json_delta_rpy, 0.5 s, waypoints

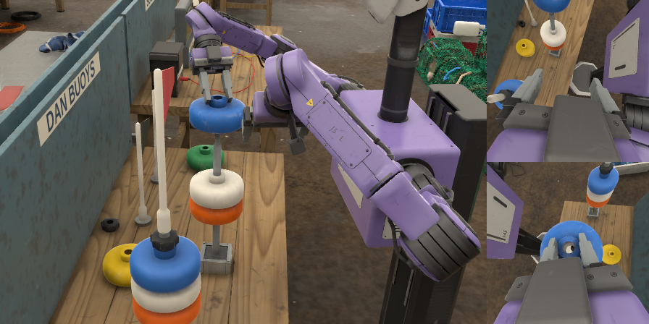R 436 -136 498, -13 73 -68, 99 17 0, 42. L 354 162 546, -2 -63 -78, -100 3 0, 94. Base. Camera 541 1134 1027, -12 -87 -48, -99 12 3

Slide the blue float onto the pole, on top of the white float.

{"right": {"position": {"x": 2.7, "y": 16.0, "z": -6.8}, "rotation": {"roll": 0.4, "pitch": -0.2, "yaw": 0.2}, "grip": 0.35}, "left": {"position": {"x": -0.5, "y": -0.8, "z": 0.4}, "rotation": {"roll": 0.1, "pitch": 0.1, "yaw": 0.1}}, "base": {"forward": 0.9, "left": 0.0, "turn_left": 0.0}}
